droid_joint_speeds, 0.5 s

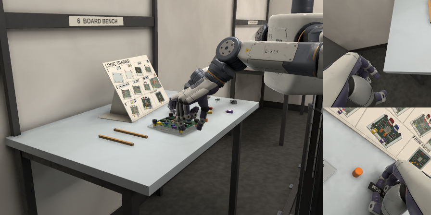R joints 18 66 -45 123 18 -79 87, 456 -350 -3, 3 -2 -100, 85 -53 4, 3, tips 18 33 106, 18 59 108, 6 43 69, -10 40 62, -21 39 55. L joints 79 80 -82 130 57 -67 56, 471 310 163, -1 0 -100, -100 0 1, 16, tips 15 -25 124, 15 -68 126, 7 -44 74, -10 -41 66, -21 -39 60. Torso joints 675. Base. Camera 573 1092 433, -3 -96 -27, -100 3 0

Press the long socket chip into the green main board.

[0.03, 0.05, 0.03, 0.06, 0.07, -0.02, -0.04, 1.00, 0.000, 0.000, 0.000, 0.000, 0.000, 0.000, 0.000, 0.000, -0.008, 0.000, 0.001, -0.006, -0.002, 0.002, -0.007, 0.00, 0.00, 0.00, 0.00, 0.00, 0.00, 0.00, 0.84, 0.000, 0.000, 0.000, 0.000, 0.000, 0.000, 0.000, 0.000, 0.000, 0.000, 0.000, 0.000, 0.000, 0.000, 0.000, 0.000, 0.000, 0.000, 0.000]
